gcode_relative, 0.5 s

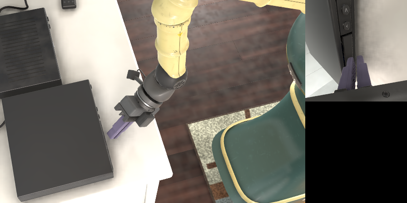R 602 -26 31, 69 22 -69, -65 -21 -73, 5. Camera 687 421 1096, -17 -42 -89, -96 28 5

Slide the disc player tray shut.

G91 G1 X-70.0 Y1.5 Z58.6 A0.3 B0.0 C-0.1 S81.5
